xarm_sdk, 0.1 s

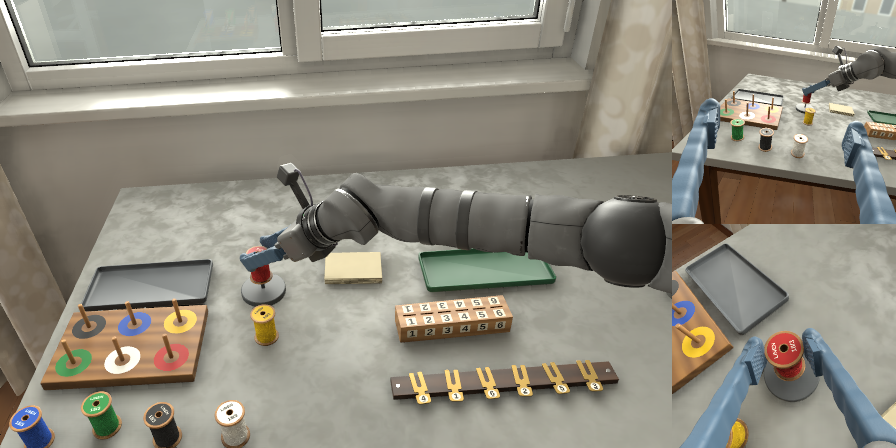R 865 -12 93, 73 30 -62, 38 -93 0, 38. L 459 346 241, 88 -48 -7, -48 -88 -4, 124. Camera 178 302 692, 66 -46 -59, -59 -80 -4
right.set_servo_cartesian([864.7, -11.7, 93.4, 179.8, -51.8, 22.4])
right.set_gripper_position(263)
left.set_servo_cartesian([458.8, 346.4, 241.5, -148.9, -85.3, -59.7])
left.set_gripper_position(850)

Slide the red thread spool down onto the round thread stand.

right.set_servo_cartesian([864.7, -11.7, 86.4, 179.8, -51.8, 22.4])
right.set_gripper_position(224)
